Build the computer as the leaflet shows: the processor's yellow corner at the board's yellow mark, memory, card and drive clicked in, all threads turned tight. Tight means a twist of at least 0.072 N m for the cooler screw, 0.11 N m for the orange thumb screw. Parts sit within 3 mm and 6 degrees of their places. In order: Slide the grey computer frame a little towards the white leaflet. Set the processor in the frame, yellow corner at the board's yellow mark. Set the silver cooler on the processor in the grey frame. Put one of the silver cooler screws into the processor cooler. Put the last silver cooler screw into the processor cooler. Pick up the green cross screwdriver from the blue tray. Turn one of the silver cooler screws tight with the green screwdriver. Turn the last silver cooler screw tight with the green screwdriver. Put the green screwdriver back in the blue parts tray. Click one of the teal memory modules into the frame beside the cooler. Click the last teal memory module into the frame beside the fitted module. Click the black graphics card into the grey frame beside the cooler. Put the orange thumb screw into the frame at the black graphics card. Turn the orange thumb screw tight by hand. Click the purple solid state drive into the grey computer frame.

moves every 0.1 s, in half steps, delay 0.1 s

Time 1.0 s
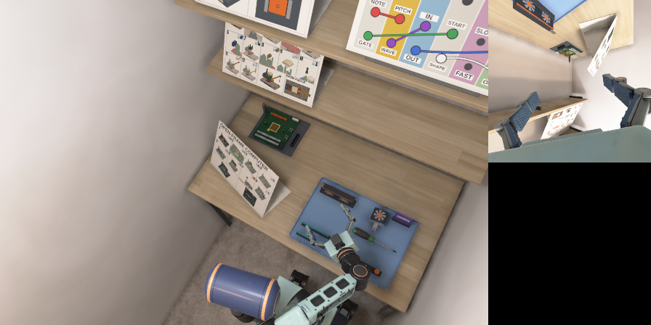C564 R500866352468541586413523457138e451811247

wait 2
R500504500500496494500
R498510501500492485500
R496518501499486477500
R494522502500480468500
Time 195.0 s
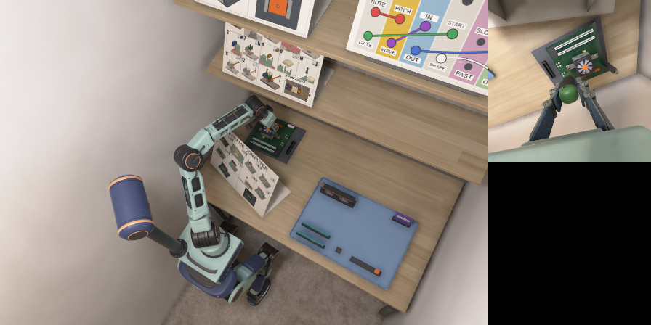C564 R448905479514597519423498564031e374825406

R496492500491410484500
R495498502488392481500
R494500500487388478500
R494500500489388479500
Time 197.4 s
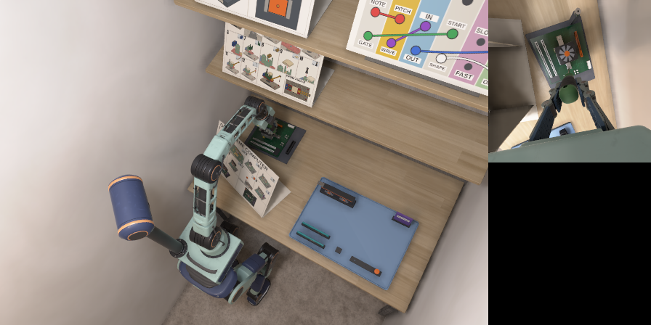C564 R448904476513598516554479581031e396817389

R500500500
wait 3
R502502501
R503506503503500499500
hold
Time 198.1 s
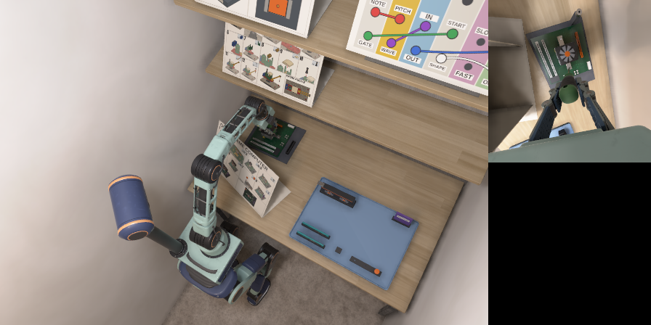C564 R448904476513598516554479582031e396817389

hold
R499502502
R501506503
R501508503
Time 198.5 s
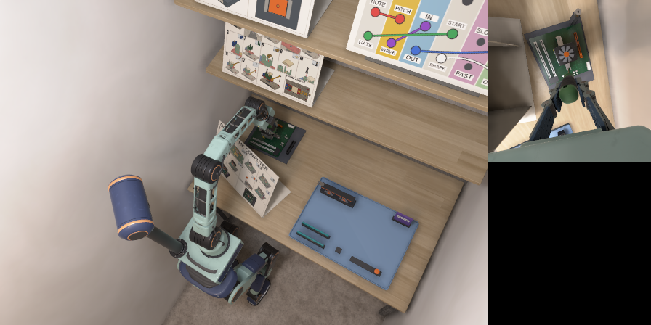C564 R448905477514597518554478581031e396817389

R500506500
R500508500
R501510503
hold
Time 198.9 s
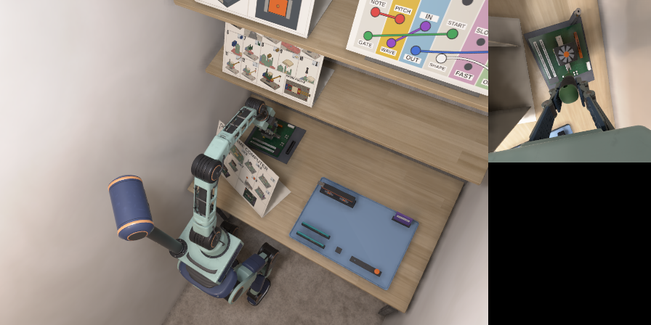C564 R448906477514597518554478581031e397817390

hold
hold
R500510500505546508500
R498510499511592517500
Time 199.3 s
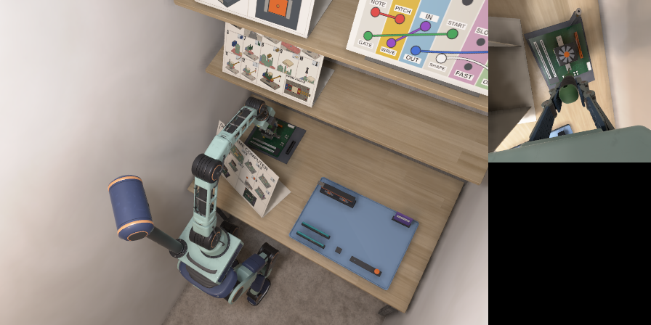C564 R448906477513598517554478581031e397818390

R494510498512610519500
R494510500512610519500
R494510500514610520500
R496510500513608522500
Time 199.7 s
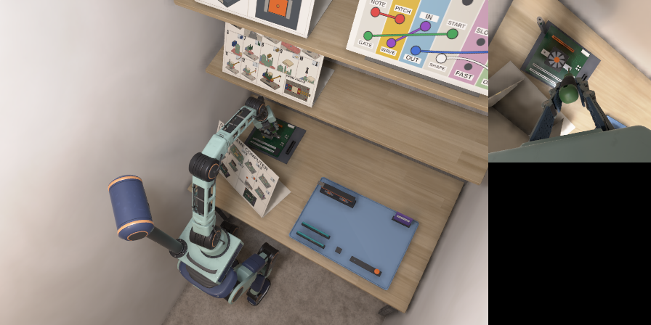C564 R447906476512598516597484520031e394818392

R495508502513608522500e481506516
R494508504511610521500
R493508506511610521500
R495508507513610522500
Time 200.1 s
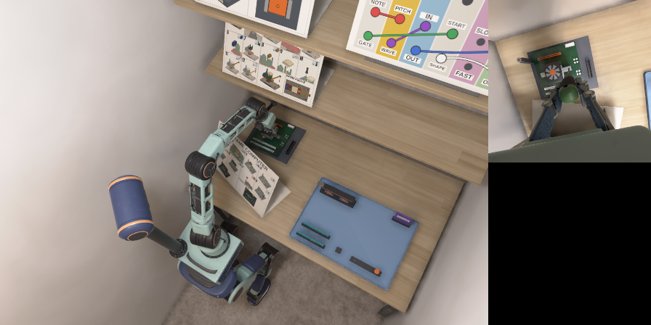C564 R446906477511598517581501442031e389818394

R495508507513610522500
R497508507513612522500
R497508507513610522500
R499508508513610522500
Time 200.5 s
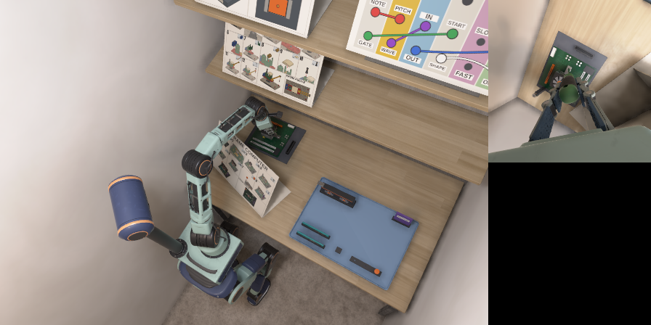C564 R445906478510598518510517402031e386819396

R501508509513610522500
R502508507513608522500e477512521
R502508505513610522500
R502508505511604521500
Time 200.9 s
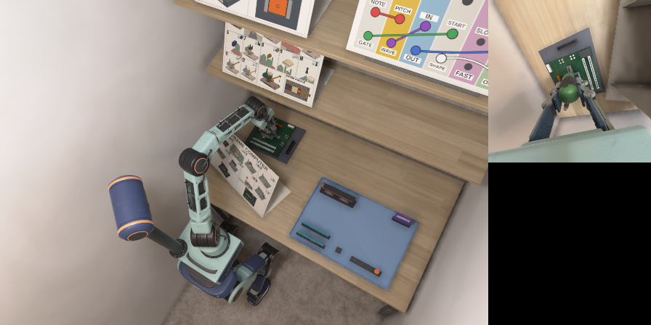C564 R446906479510597520433522429031e382821400

R500508504508564514500
hold
hold
hold
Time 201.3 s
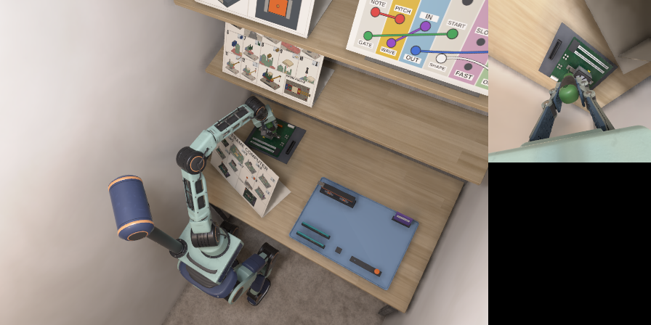C564 R446906479512597520406518470031e379822402

hold
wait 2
R500510500499494502500
R503510499498488499500
R503510499498490499500
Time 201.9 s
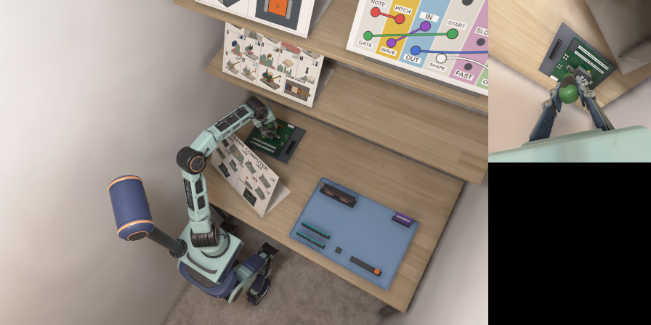C564 R447906479511597521407518467031e379822402

hold
hold
R500508500
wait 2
R503494493
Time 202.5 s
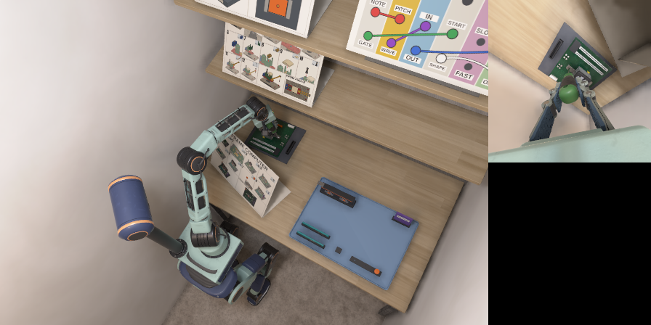C564 R447906479511597521408518465031e380822401

R510478480499496497500
R530462456493476489500
R548460435486454480500
R559462424480438473500
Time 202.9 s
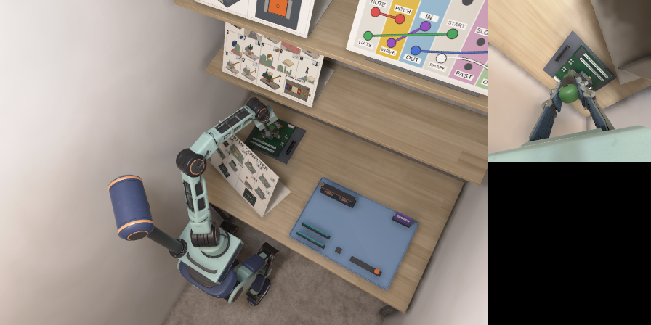C564 R451901472514597519415522453031e380819398

R560462420473426470500
R559462422466422472500
R557466428461426474500
R556468431459436478500
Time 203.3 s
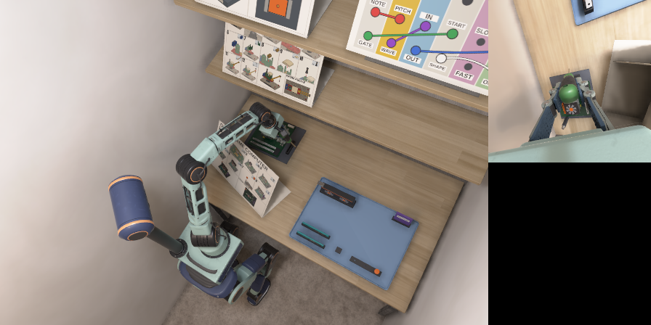C564 R464892455526596509458520411031e382814389

R553468432460448481500
R540474445472468489500
R529480462483482494500
R516490480
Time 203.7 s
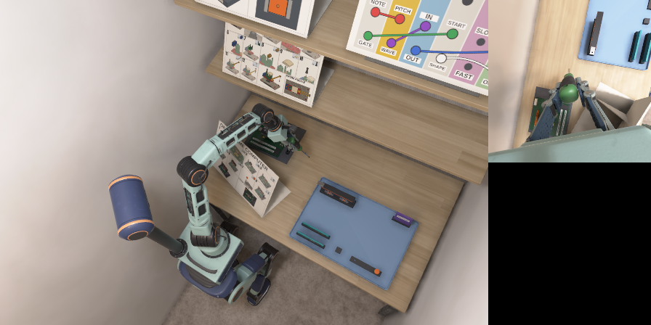C564 R474886442536593496492499400031e384813386

R504496495498498499500
hold
R500500500
hold
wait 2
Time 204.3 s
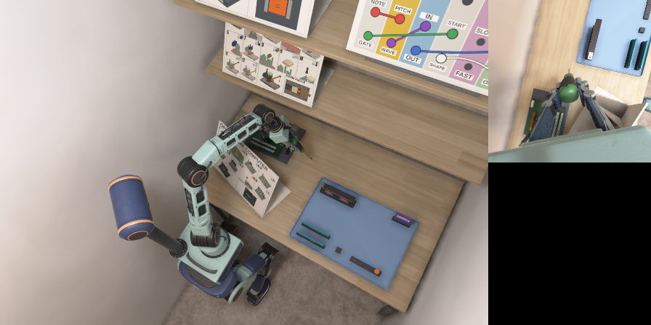C564 R476885441537593495494497400031e385813385

R501500498
R504502495
R508504490499498502500
R511506487501496503500
R513508483500496504500
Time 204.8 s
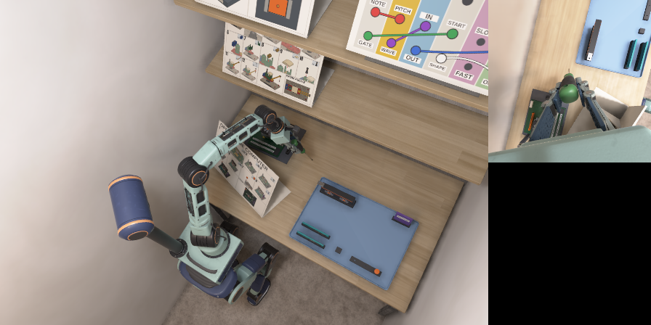C564 R477886439536593496495497400031e385813385

R517508479500496504500
R519510477500494504500
R521510474500492504500
R524510471500492506500e522498487
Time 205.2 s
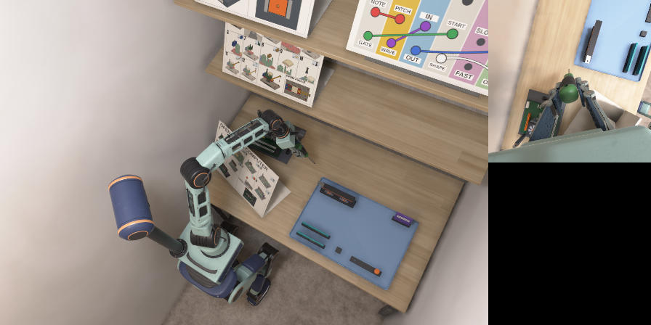C564 R481888435533595497499498400031e388812383

R525512467499490508500e528498487
R526512465499490508500e528500487
R526512465501488509500e528502489
R529512462501488509500e530504490
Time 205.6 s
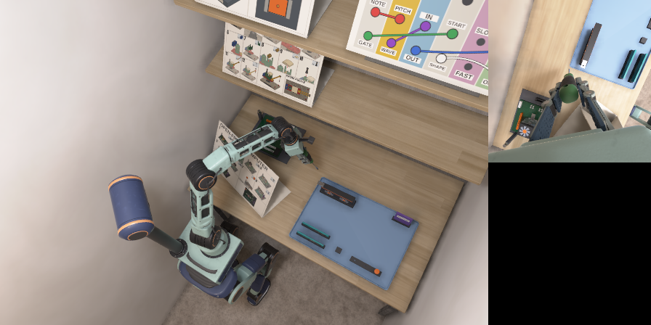C564 R486891427527596499507497400031e393812381

R530512460498486510500e533506491
R531512456498484512500e540508491
R531512456498482512500e544510491
R534514451497478514500e548514491
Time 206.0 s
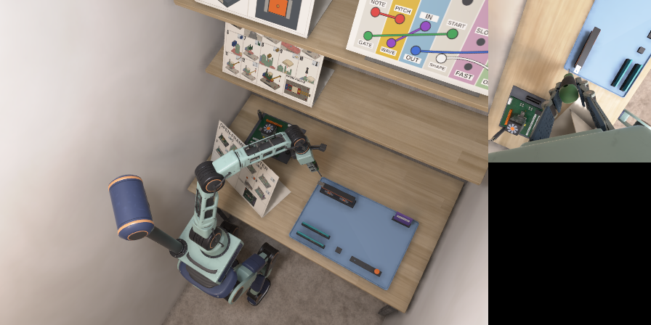C564 R493894418518598501518497402031e401814379

R535514447496474516500e557520491
R540514440494470517500e567526491
R546516430488464519500e579538494
R548522420481458523500e591552498
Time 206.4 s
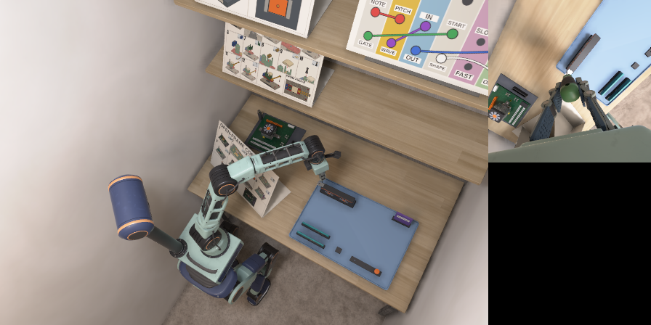C564 R501896408505600503540501408033e413818376

R551524417474452522500e595566502
R549526410466450521500e590574506
R547528411461446517500e582578514
R550532414456438515500e569582522
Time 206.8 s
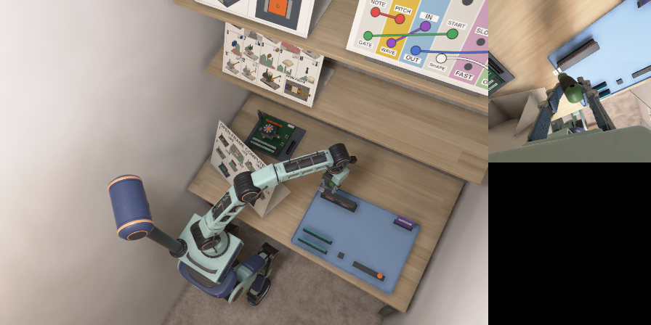C564 R511899393487599494571505430040e432830373

R553532415451430511500e554578527
R558534415444424507500e529554530
R563532423444420500500e497512531
R552524443449426498500e471476525
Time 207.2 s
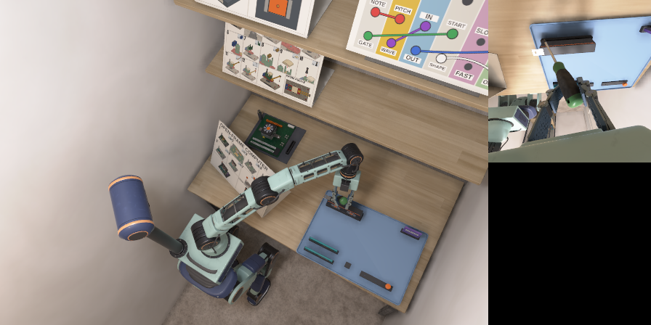C564 R521905376488591460597502476036e446846375

R542518452457434495500e462458516
R534520461464446493500e461454507
R532520467469450491500e463456501
R530522471472454489500e467462498
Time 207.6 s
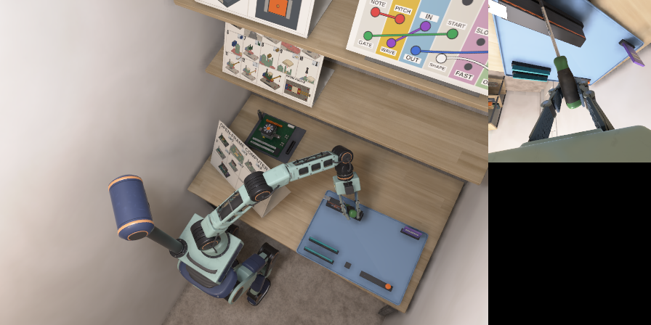C564 R530910366514576437598500522029e441840377

R528524470475456488500e471468498
R528528472475458488500e475472497
R524530475477460487500e482480496
R523532479481462488500e488484493
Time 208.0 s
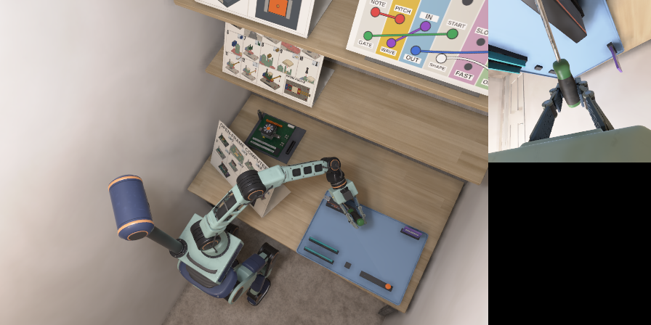C564 R536916359540562433586499551029e435834376

R519532484483466489500e495490492
R515528489487474489500e499496491
R512530490489478489500e503502493
R510526491493480491500e505502493
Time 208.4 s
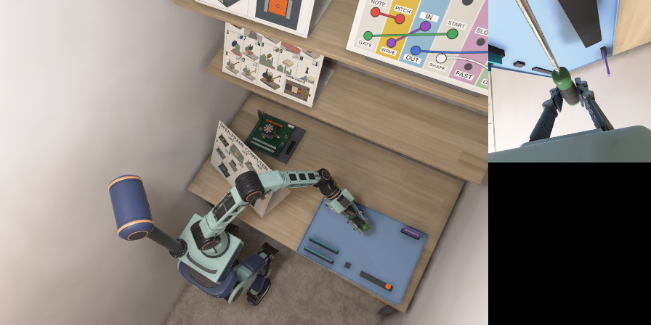C564 R540923355560550437572500569028e434832374

R509524493494482493500e507502492
R507520492494484493500e510504491
R507520494494486493500e510506491
R505518493496488494500e510508491
